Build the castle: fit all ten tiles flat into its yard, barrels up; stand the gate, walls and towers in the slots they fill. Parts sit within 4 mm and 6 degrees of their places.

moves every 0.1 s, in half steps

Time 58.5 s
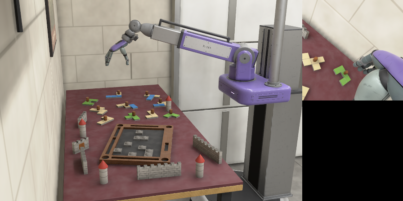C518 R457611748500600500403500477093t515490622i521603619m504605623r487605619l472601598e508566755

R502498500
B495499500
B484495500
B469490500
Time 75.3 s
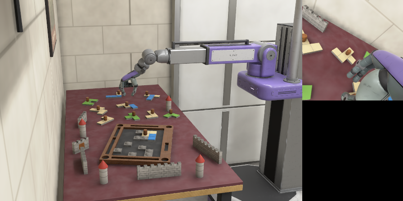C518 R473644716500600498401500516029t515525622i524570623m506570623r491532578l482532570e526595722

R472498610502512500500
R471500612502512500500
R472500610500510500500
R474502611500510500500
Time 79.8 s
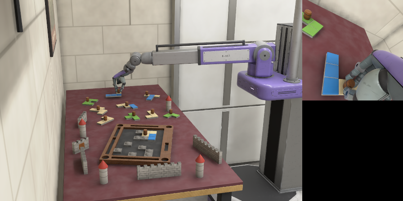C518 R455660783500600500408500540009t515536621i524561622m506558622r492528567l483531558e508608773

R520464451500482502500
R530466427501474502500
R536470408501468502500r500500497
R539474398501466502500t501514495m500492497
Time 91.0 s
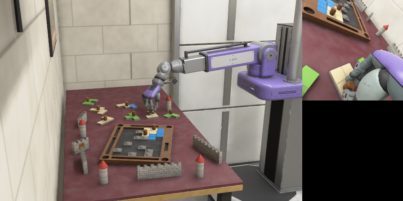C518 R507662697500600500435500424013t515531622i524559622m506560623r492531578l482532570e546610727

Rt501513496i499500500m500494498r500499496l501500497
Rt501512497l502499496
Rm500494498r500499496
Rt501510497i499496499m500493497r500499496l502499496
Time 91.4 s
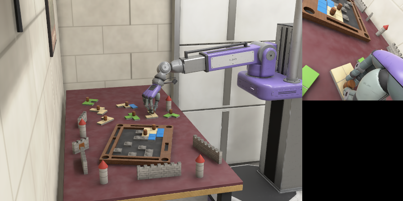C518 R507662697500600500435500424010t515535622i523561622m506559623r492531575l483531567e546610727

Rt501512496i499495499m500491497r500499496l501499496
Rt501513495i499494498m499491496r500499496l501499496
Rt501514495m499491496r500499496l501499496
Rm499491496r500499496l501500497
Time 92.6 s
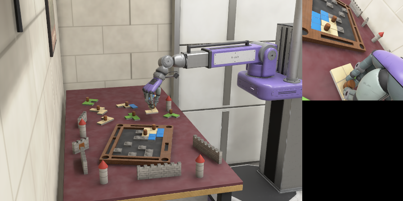C518 R508650684500600502429502429009t515535622i523560622m506558623r492528565l483531557e548599714

R506470395503512503500t501518493i499492498m499488494r500501498l501500500
R506476395503512503500
R507480393502512500500
R507482393502510500500
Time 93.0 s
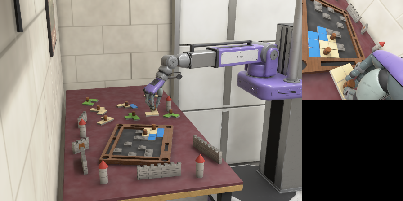C518 R509645662500600505423503436008t516536622i523560622m505557622r492529564l483531556e549595693

R509486393502510500500
R509488391502510500500
R507492393502512500500
R506494395500512502500
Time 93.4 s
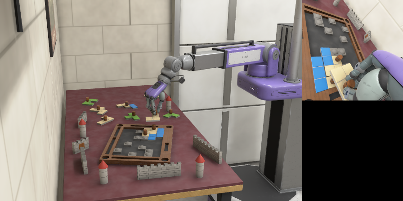C518 R510643642501600507419504441008t516536622i523561622m505557622r492529564l483531556e550593671

R507498393500512502500
R509502391502510500500t500517493i498490497m501490495
R509508393504512501500
R508516399502514500500
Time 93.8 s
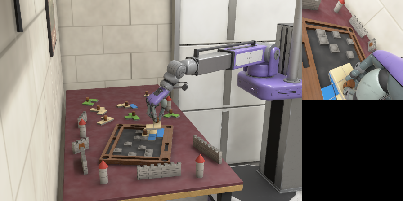C518 R511644617501600509414505449008t516536622i523560622m506557622r492529564l483531556e551593648

R505526417502512500500
R506536442502508500500
R503536468500506500500
R503530488
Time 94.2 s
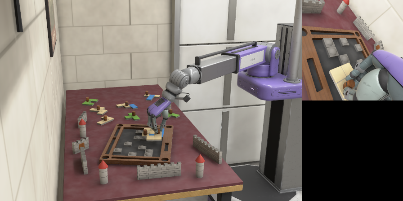C518 R512651604502599510411506456008t516536622i523560622m506557622r492529564l483531556e551599634

R502518500
R501506502
Rt499517493
hold
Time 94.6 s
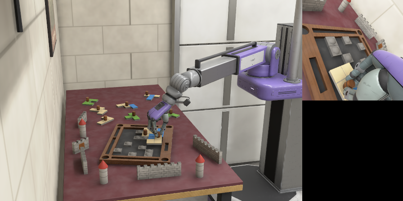C518 R512654604502599510410506456008t516536622i523560622m506557622r492529564l483531556e551601633

hold
R501500504500504502500
R501504504497508503500
R501508502
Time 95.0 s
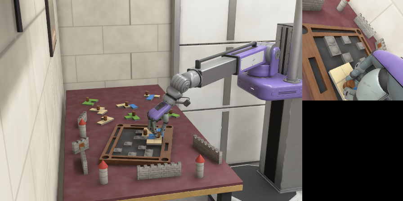C518 R512655604501600509409505458008t515535622i523560622m506557622r492529564l483531556e552602633

R501506502
R504502499
R507500496
R507500497498500501500
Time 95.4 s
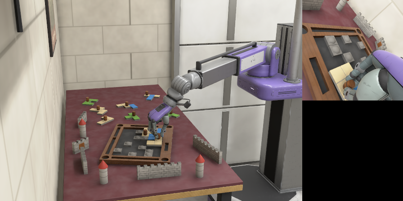C518 R512656603501600509409504459008t515535622i523560622m506557622r492529564l483531556e553603633

R504500499
R503500503494500501500
R503502505490500500500
R503506507489500502500
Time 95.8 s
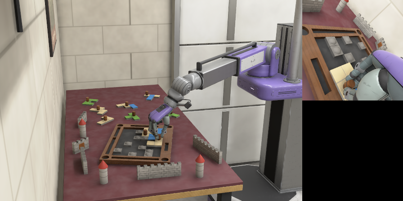C518 R513657603500600505409502459008t515536622i523560622m506557622r492529564l483531556e553605635

R503508507489500502500
R503508507492500500500
R503506507494500501500
R501504506
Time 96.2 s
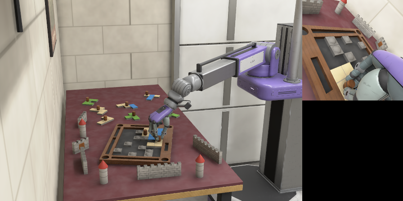C518 R513659604499600499409499459008t515536622i523560622m506557622r492529564l483531556e554607638

R501502506
Rt499516493
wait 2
R501498502t499508497i499495499m500495498r500500499
Rt500500501i500501500m500501500r500500499
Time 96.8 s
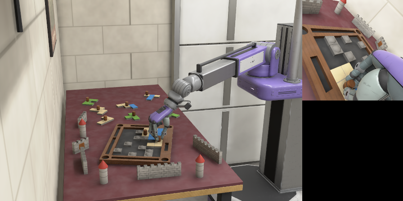C518 R513659604499600498409499459008t515535622i523560622m506557622r492529564l483531556e554608638

Rt500499500r499500500
R501498502i500501500m500501500r499500500
Rt500499500i500501500m500501500r500500499
Rt500499500i500501500m500501500r500500499
R501498502498500500500t500494500i500509500m500506500r500500501l500500502
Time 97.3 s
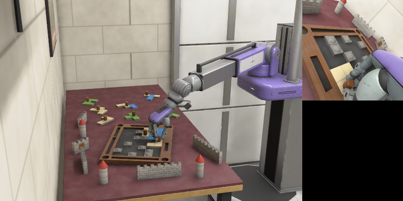C518 R513659604499600498409499459013t515533622i524563623m506559622r492529564l483531556e554608639

Rt500494500i500513500m500510500r500501507l500499505
Ri500508500m501511500r499501506l499501507
Ri500501500m500505500l500500508
Ri500496500r499501503l499503506
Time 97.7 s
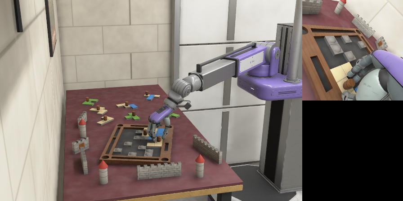C518 R513659604500600498409499459028t515527622i524572623m506570622r492530571l482531564e554608639

R501494502t500498500i500498500m500500501r500501503l500501507
R501482502i500499500r500501503
R500470502r500501503l500501504
R497458512500508500500r500501503
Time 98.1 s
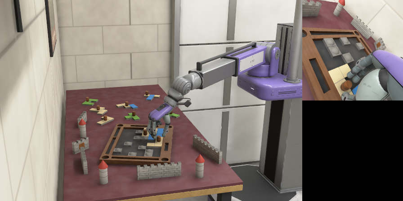C518 R513657604500600498409499459029t515526622i524570623m506570623r492531576l482532569e554606639

R492450527500518500500l500501502
R484454552500534500500
R474464574502548500500l501500501
R468474593502556500500
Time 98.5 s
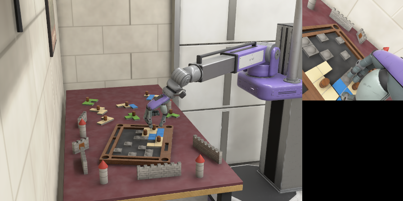C518 R509648616499600498401499485029t515526622i524570623m506570623r492532578l482532570e554598642

R465480605502556500500
R464484609500554500500
R462486608502552500500
R462490610502550499500
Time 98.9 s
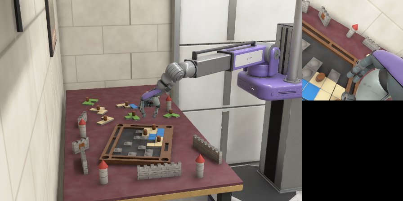C518 R501645637499600499402499522029t515526622i524570623m506570623r492532578l482532570e549596651

R462492608502548499500
R462494608502548500500
R462496610502550500500
R462500608502550499500
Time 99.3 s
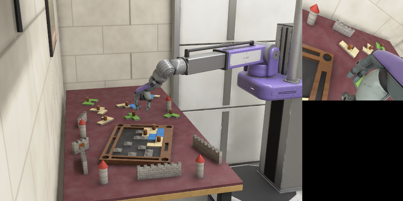C518 R494644656499600499413499550029t515526622i524570623m506570623r492532578l482532570e541595662

R462502608502552499500
R462506608502554499500
R464510607500556500500
R471514590500552500500
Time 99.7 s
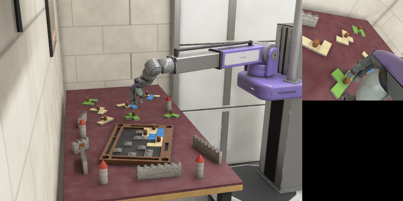C518 R487646677499600499437500578029t515526622i524570623m506570623r492532578l482532570e529596672

R475516572502546499500
R482520549502534499500
R490522533500522500500
R498514518500510500500
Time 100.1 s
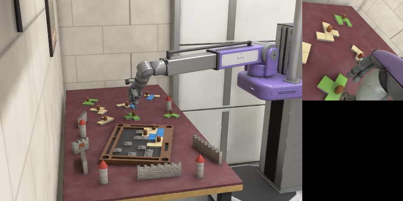C518 R483651688500600500460500591029t515526622i524570623m506570623r492532578l482532570e520599677

hold
hold
hold
R501518502
R501540502
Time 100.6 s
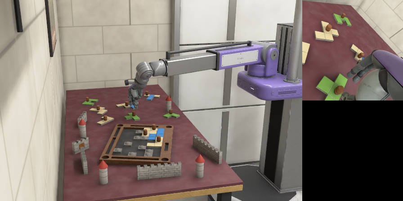C518 R483651689500600500460500592029t515526622i524570623m506570623r492532578l482532570e519601677

R500548502
R501540502t500502500i500498500m500497500
R501526502t500505500i500495500m500494500
R501516502i500495500m500494500
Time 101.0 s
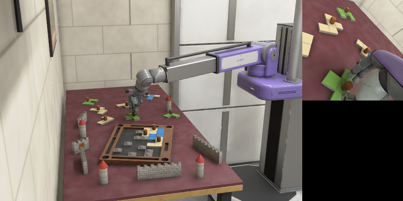C518 R483660689500600500460500592027t515526622i524569623m506568623r492532578l482532570e519609677

R501508502t500505500i500494500m500494500
Rt500504500i500494499m500494499
R501498502t500504500i500495499m500494499
Rt500504500i500496499m500494500
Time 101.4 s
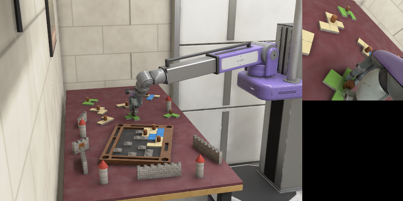C518 R483662689500600500460500592014t515532622i524562623m506561623r492532578l482532570e519610677

Rt499500500i500498500m500495500
Rt500505498i500501500m500498499
Rt501513495i499498500m500495497r500499497l501500498
Rt502517494i499496499m499494496r500499496l501499496
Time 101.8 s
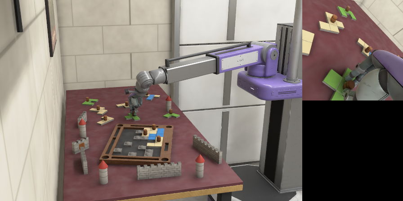C518 R483662689500600500460500592012t515533622i524561623m506558623r492532578l482532570e519610677

Rt501512496i499496499m499494497r500499496l502499496
R501492502t501512495i499495498m499493496r500499496l502499496
R501484502t501513495i499493498m500492496r500499496l502500496
R503474497500496500500t501514495i499492498r500499496l501499496
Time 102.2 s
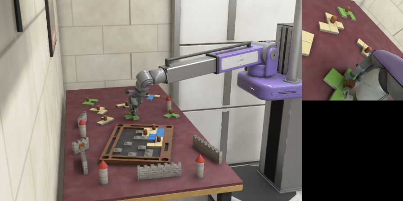C518 R483662689500600500460500592009t516536621i523561622m506558622r492531574l483531565e519609677

R503466486498488501500m500492497r500499496l501499496
R503462470496474501500r500499496l500499496
R502460449493460503500t500515495r500499496
R503462429493452503500t500515494i498492498m500491496r500499496
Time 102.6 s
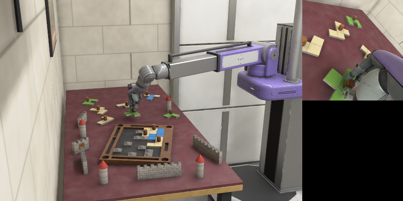C518 R483654682500600498445502584009t516536621i524561622m506558623r492529569l483530560e523603675

R504468415492448500500t501516494i498491498r500499496l501501498
R503474408492446500500t501518492i498490497m499489495r500500496
R504476406492446500500
R504482406492448500500r500500497
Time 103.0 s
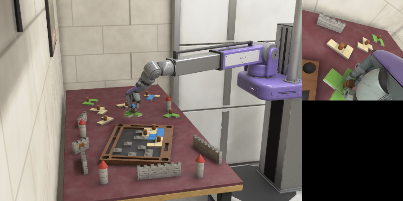C518 R483649664501600493419505558008t516536621i523561622m506557622r492529565l484531557e528598668

R504486406490448498500
R502492412490448498500
R502498420490448498500
R500508438492454498500
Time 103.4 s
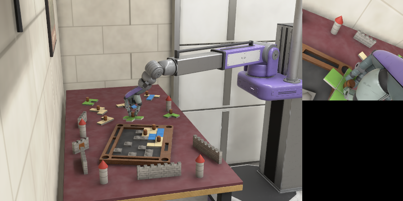C518 R484648645507599490403509525008t516536621i523561622m505557622r492528565l484531557e529596662

R501518459495466497500
R501524480497480497500
R502524492496490499500
R500518500
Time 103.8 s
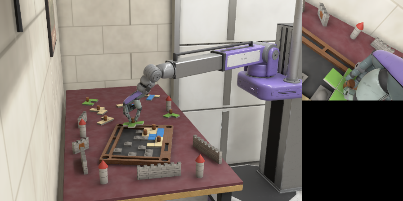C518 R484652639510599489401511507008t516536621i523561622m505557622r492528565l484531557e527600661

hold
hold
Rt500518493
hold
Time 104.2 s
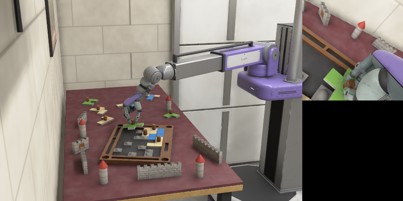C518 R484654639510599488401511507008t516536621i523561622m505557622r492528565l484531557e527601661

R501498502
R503502503497494503500
R505506505495490505500
R505508505495490503500
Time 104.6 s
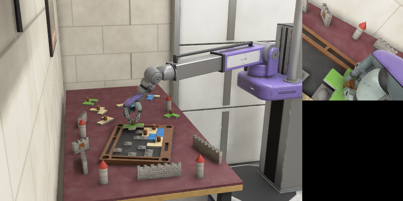C518 R484655639509599487400509503008t515536622i523561622m505557622r492528565l484531557e528602663

R501506502
R499504504
R497500505
R497498505501500502500
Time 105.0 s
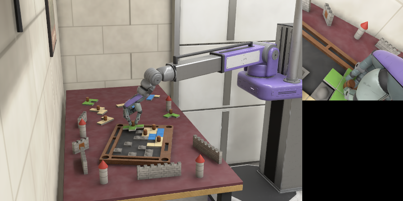C518 R484656640509599486400509501008t515536622i523561622m505557622r492528565l484531557e528603664

R499498504503500503500
R502502500507500506500
R504506499510500509500
R505508497512500511500
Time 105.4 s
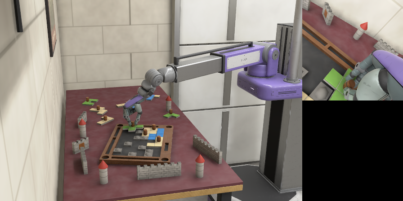C518 R483657640505599491400505501008t515535622i523560622m505557622r492528565l484531557e529605662

R505508497512500509500
R504508499508500508500t499518492
R504508499507500506500
R504504501
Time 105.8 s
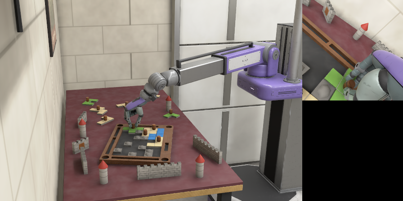C518 R484659639499600498400500502008t515536621i523560622m505557622r492528565l484531557e532607659

R504502501
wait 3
R501498502t499509497i499495499m500495498r500500499
Rt501500500i500501500m500501500r500500499l500500499
Rt500499500r499500500l499500500
